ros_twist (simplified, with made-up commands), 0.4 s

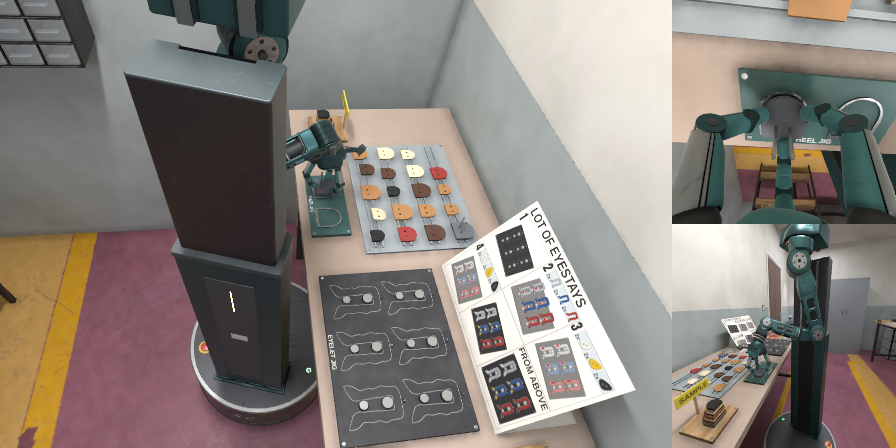R 237 -139 35, -1 0 -100, -99 12 0, 43, tips 0 -29 151, 26 15 152, -26 15 152. Base. Camera -618 -240 979, 60 4 -80, 19 -98 10

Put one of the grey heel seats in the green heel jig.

twist: {linear: {x: -0.002, y: -0.001, z: -0.005}, angular: {x: 0.00, y: 0.00, z: -0.02}}
gripper: {position: 0.028}
thumb: {thumb_x: 0.000, thumb_y: 0.000, thumb_z: 0.000}
index: {index_x: 0.000, index_y: 0.000, index_z: 0.000}
middle: {middle_x: 0.000, middle_y: 0.000, middle_z: 0.000}
cmd_vel: {linear: {x: 0.000, y: 0.000}, angular: {z: 0.000}}
